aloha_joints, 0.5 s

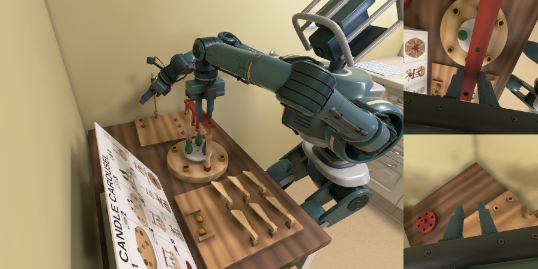R joints 113 35 -111 87 -114 63 -109, 660 -212 988, 71 -13 -69, -18 -98 0, 26. L joints 123 14 -104 83 -58 90 -9, 453 20 1025, 0 0 -100, -96 -28 0, 25. Torso joints 287. Base. Camera 563 660 1388, -13 -82 -55, -99 15 2
[2.145, 0.244, -1.808, 1.445, -1.012, 1.563, -0.151, 0.23, 1.967, 0.614, -1.935, 1.519, -1.998, 1.102, -1.902, 0.24, 0.287, 0.000, 0.000, 0.000]

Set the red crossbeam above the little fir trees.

[2.136, 0.248, -1.812, 1.454, -1.019, 1.552, -0.149, 0.17, 1.967, 0.614, -1.935, 1.519, -1.998, 1.102, -1.902, 0.24, 0.287, 0.000, 0.000, 0.000]
